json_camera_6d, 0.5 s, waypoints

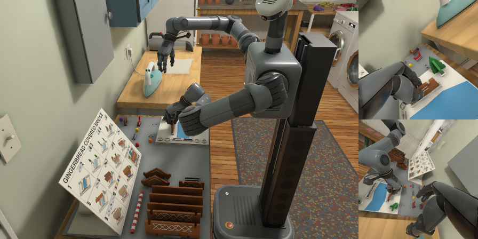R -62 -282 1408, 1 83 56, -49 49 -72, 72, tips 17 2 123, 28 91 125, 6 91 125, -13 40 67. L -31 10 1394, -3 84 55, 100 7 -6, 2, tips 17 -38 123, 24 -56 125, 6 -57 124, -13 -42 56. Base. Camera 1638, -1 -83 -56
{"right": {"position": [-0.062, -0.282, 1.408], "rotation": [0.869, 0.271, -0.414, -0.495, 0.491, -0.717], "gripper": 0.072, "thumb": [0.017, 0.002, 0.123], "index": [0.028, 0.091, 0.125], "middle": [0.006, 0.091, 0.125], "ring": [-0.013, 0.040, 0.067]}, "left": {"position": [-0.031, 0.010, 1.394], "rotation": [0.088, -0.541, 0.836, 0.996, 0.074, -0.056], "gripper": 0.002, "thumb": [0.017, -0.038, 0.123], "index": [0.024, -0.056, 0.125], "middle": [0.006, -0.057, 0.124], "ring": [-0.013, -0.042, 0.056]}, "base": [0.000, 0.000, 0.000]}

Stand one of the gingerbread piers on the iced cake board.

{"right": {"position": [-0.063, -0.282, 1.407], "rotation": [0.869, 0.271, -0.414, -0.495, 0.491, -0.717], "gripper": 0.073, "thumb": [0.017, 0.003, 0.124], "index": [0.028, 0.092, 0.125], "middle": [0.006, 0.091, 0.125], "ring": [-0.013, 0.040, 0.068]}, "left": {"position": [-0.031, 0.019, 1.397], "rotation": [0.086, -0.592, 0.801, 0.996, 0.072, -0.053], "gripper": 0.000, "thumb": [0.019, -0.053, 0.118], "index": [0.023, -0.048, 0.122], "middle": [0.006, -0.051, 0.122], "ring": [-0.013, -0.042, 0.056]}, "base": [0.000, 0.000, 0.000]}
